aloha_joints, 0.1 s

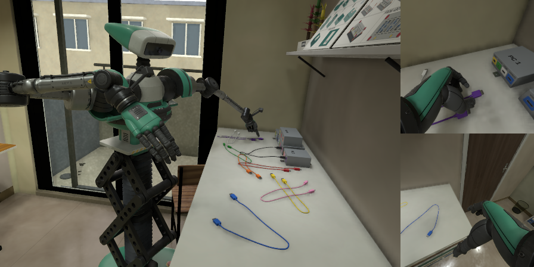R joints 68 106 -51 127 94 -54 57, 415 -336 321, 15 44 -88, 94 -34 0, 96, tips 15 -12 123, 21 106 124, 4 106 125, -13 107 122, -28 104 102. L joints 37 90 -83 49 67 -26 123, 245 892 40, 45 23 -87, 46 -89 1, 18, tips 15 -24 124, 15 -70 125, 6 -43 75, -9 -40 66, -21 -39 60. Torso joints 341. Base. Camera 851 -860 568, -50 81 -29, 84 54 5
[0.646, 1.569, -1.445, 0.856, 1.177, -0.452, 2.141, 0.18, 0.015, -0.024, 0.124, 0.015, -0.070, 0.125, 0.006, -0.043, 0.075, -0.009, -0.040, 0.066, -0.021, -0.039, 0.060, 1.181, 1.849, -0.896, 2.221, 1.637, -0.941, 0.989, 1.00, 0.015, -0.012, 0.123, 0.021, 0.106, 0.124, 0.004, 0.106, 0.125, -0.013, 0.107, 0.122, -0.028, 0.104, 0.102, 0.341, 0.000, 0.000, 0.000]

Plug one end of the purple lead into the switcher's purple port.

[0.644, 1.480, -1.439, 0.731, 1.236, -0.427, 2.060, 0.18, 0.015, -0.024, 0.124, 0.015, -0.070, 0.125, 0.006, -0.044, 0.074, -0.009, -0.040, 0.066, -0.021, -0.039, 0.059, 1.181, 1.851, -0.896, 2.222, 1.638, -0.940, 0.988, 1.00, 0.015, -0.012, 0.123, 0.021, 0.106, 0.124, 0.004, 0.106, 0.125, -0.013, 0.107, 0.122, -0.028, 0.104, 0.102, 0.341, 0.000, 0.000, 0.000]
